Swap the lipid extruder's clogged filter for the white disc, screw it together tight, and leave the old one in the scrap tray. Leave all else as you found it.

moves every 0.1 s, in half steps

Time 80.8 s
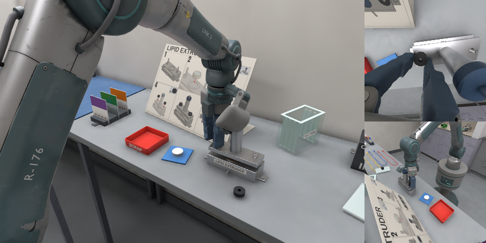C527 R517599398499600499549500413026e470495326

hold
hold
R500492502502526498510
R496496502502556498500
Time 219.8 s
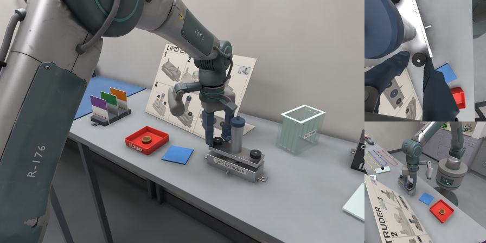C527 R513600403500600500406500466037e468496328

R500496492500458500500
R502496496500460500480
R504496498500474500500
R506498502500494500500
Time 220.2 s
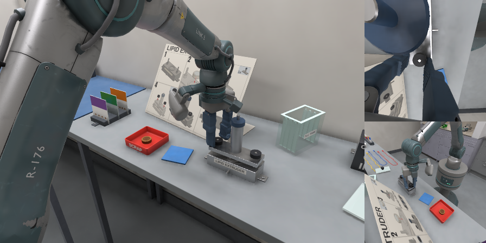C527 R513600402500600500416499446037e468496328

R514498508500508500500
R520498512500514498500
R522498514502518498500
R522498514504522496500
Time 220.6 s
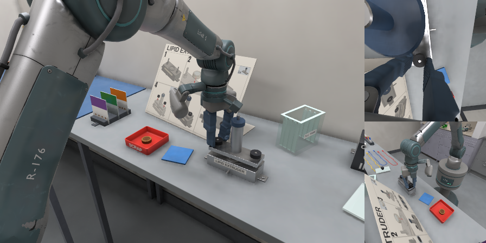C527 R513600402498600498411497454028e470497330

R520498514504524496500
R520498512504522496500
R520498512504514496500
hold
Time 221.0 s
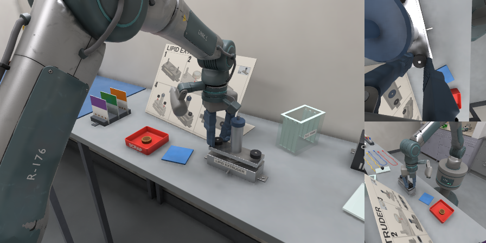C527 R514600402498600498407497465028e470498330

hold
hold
R508498508504500496510
R496498502504494496508
R492498498504472496500
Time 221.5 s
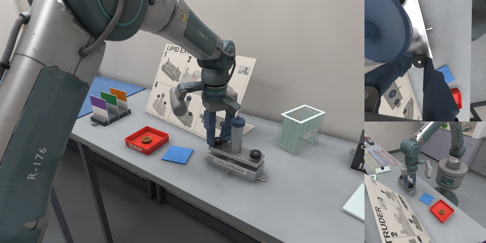C527 R514600402499600499407498464032e469497329

R494498492502448496500
R498496488502434498500
R500496486502430500500
R502496488500430500500
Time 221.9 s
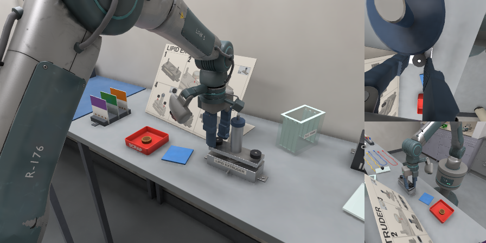C527 R513600401500600500428500430036e468495327

R504498492500436500481
R504496500500460500500
R504498504500488500500
R508498514500510498500
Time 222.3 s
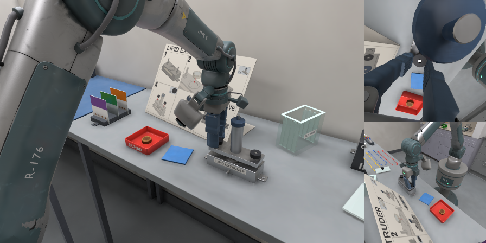C527 R514600400499600500451499413028e469495327

R512498522500524498500
R514498524502532498500
R514498524504534498500
R514498524504536496500
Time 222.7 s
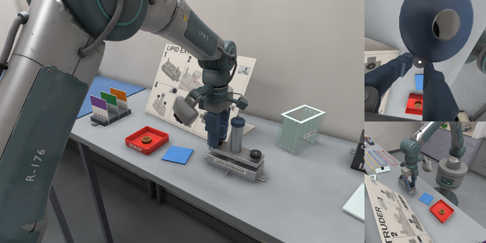C527 R514600401499600498438497421027e470497329

R514498524504540496500
R514498524506542496500
R514498524506542496500
R516498524506542496500
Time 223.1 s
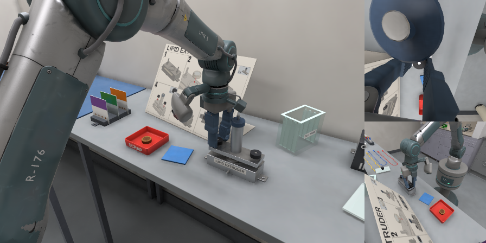C527 R514600401498600498420497440028e470497329

R516498526504540496500
R516496526506528496500
hold
R518496522506506496500
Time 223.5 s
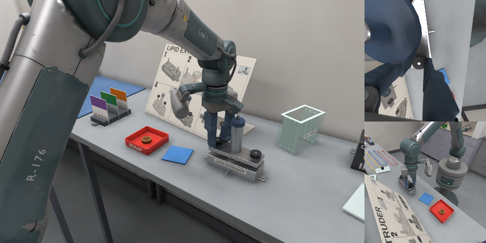C527 R514600401498600497411497455028e470498330

hold
hold
R516496520506502496510
R508496510506500496500
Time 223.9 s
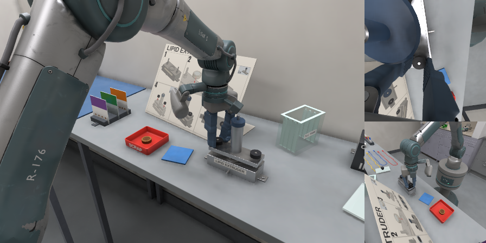C527 R514600401498600497411497455029e470498330

R500496500
R498496498
R496496496
R496496498502500498500
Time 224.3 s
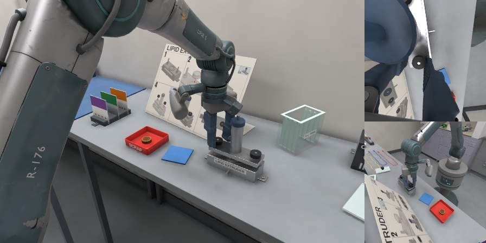C527 R514600401500600499411499455038e469496328

R498496498
hold
hold
hold
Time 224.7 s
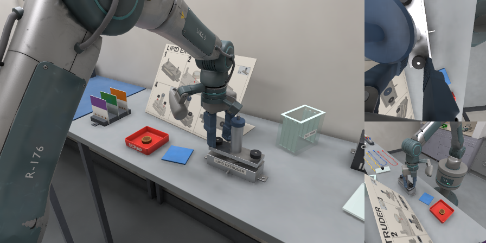C527 R514600401500600500411500455038e468495327

R496498498
hold
hold
R498496498
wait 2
R498498498
R496492498
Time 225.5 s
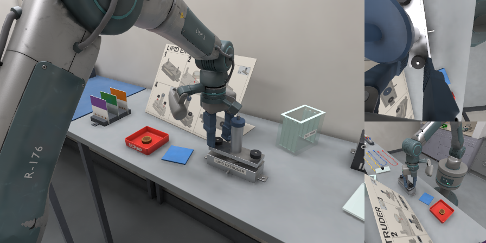C527 R514600401500600500411500455038e468495327

R494480496
R488460500
R482446508
R474440508506512498500
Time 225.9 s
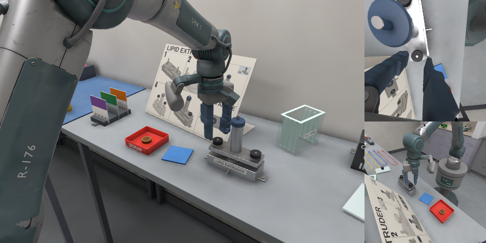C527 R511592402500600500411500455038e466493325

R468446493516534492500
R466452473526552490500
R465456461534562491500
R467458459538564493500
